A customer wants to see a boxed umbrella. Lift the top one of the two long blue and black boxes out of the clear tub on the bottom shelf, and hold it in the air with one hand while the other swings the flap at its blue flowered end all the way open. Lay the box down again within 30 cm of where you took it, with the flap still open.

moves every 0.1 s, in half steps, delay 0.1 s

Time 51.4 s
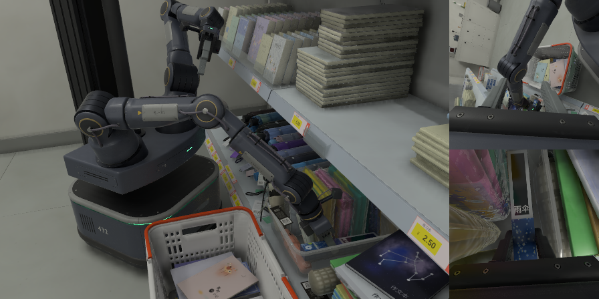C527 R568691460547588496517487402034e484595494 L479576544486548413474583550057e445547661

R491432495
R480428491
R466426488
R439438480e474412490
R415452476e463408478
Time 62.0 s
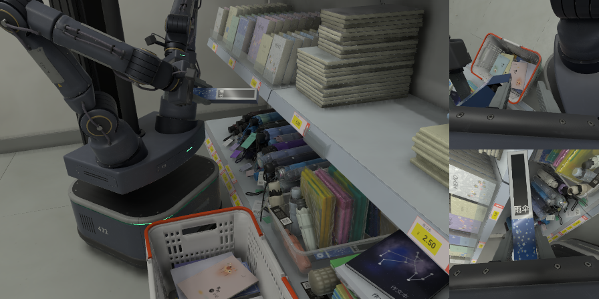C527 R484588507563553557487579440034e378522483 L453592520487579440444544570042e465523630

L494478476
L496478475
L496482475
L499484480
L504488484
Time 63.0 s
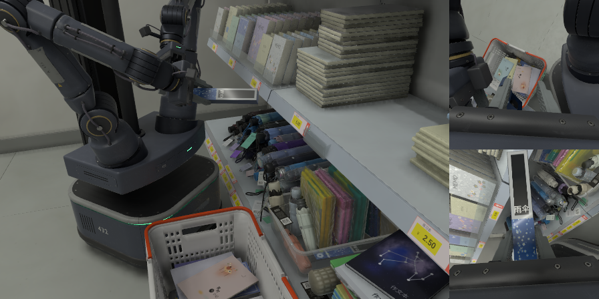C527 R484588507563553557487579440034e378522483 L452584511487579440444544570043e469520622

L486474539
L492464546
L494456553e477526562
L495458549
L495468538
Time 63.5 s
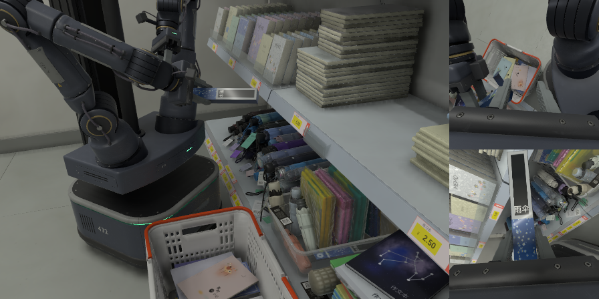C527 R484588507563553557487579440034e378522483 L449576523487579440444544570043e463525635

L497484520
hold
hold
L500500500
R501502498498500499500
R506518483491498501500
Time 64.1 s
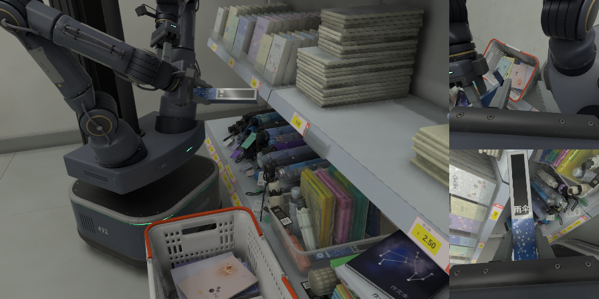C527 R484588507563553557487579440034e378522483 L448573527487579440444544570043e461528640

R515538465485494501500
R523558449476490502500
R528572436470490502500
R531578432467490503500
R532580431465488502500
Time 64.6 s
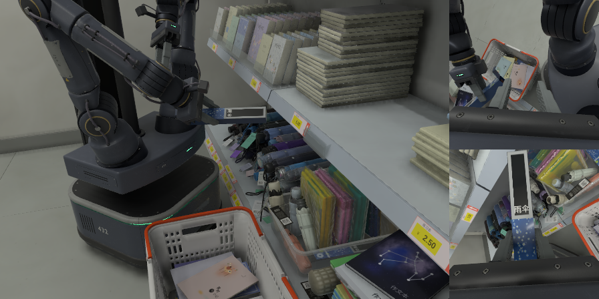C527 R490603495558565549491565425034e393518486 L448573527487579440444544570043e461528640

R533578431465488502500
R535576432465490502500
R542578432465490502500e603520497
R545574435468488501500e599528496
R549574435468488501500e593536489
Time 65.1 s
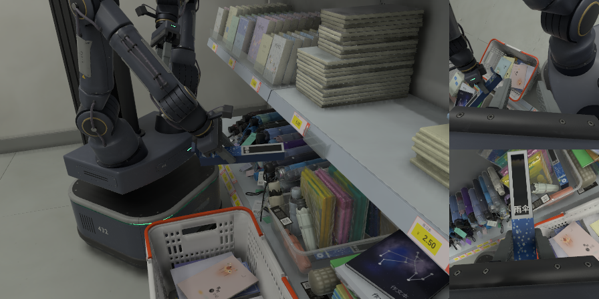C527 R500624477551580532499538407034e421520487 L448573527487579440444544570043e461528640

R552570438470490502500
R555568441470490502500
R559568443468490501500
R562568442468490501500
R563566444470490500500
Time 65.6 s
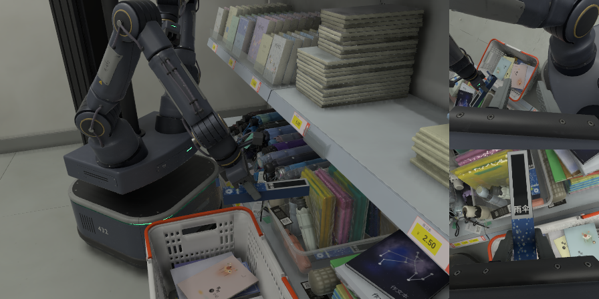C527 R515644460547587513509510401034e445532484 L449573527487579440444544570043e461528640

R567562450472490501500
R573560456474492501500
R582552474479494499500
R590542492485496499500
R598534510
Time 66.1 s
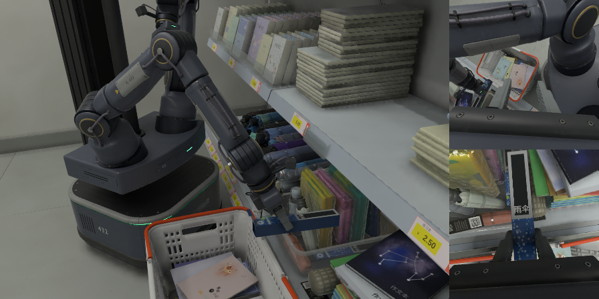C527 R535662449545589497517488402034e465550484 L449573527487579440444544570043e461528640

R600528524
R594524528
R585524529
R575528527
R565538526
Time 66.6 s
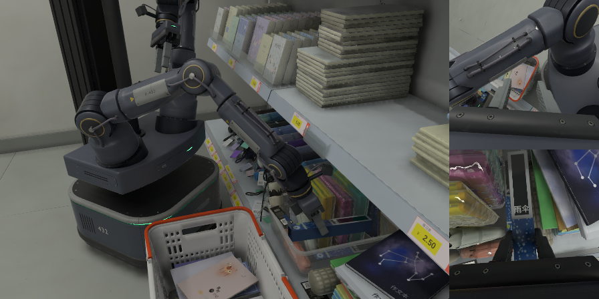C527 R559671455544589496518486403034e479571494 L449573527487579440444544570043e461528640

R543548522
R523556519
R510554512
R504548506
R501538503
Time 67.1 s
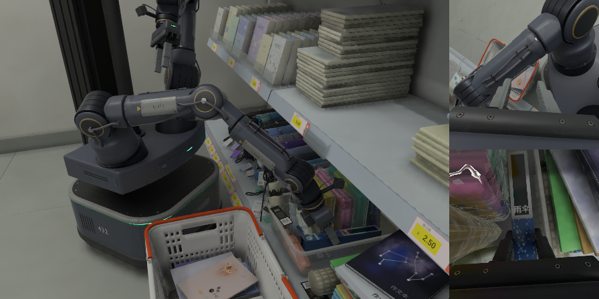C527 R567686460545589495517486402034e484589496 L449573527487579440444544570043e461528640

R499528502
R499520502
R500516500
R500510500
hold
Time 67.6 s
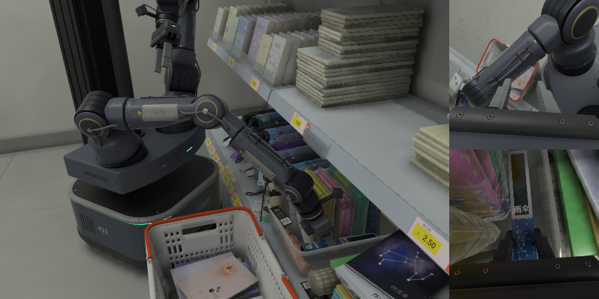C527 R568693460546589496517486402034e484596494 L449573527487579440444544570043e461528640

hold
R498500499499500502510
R498500499499500502509
hold
hold
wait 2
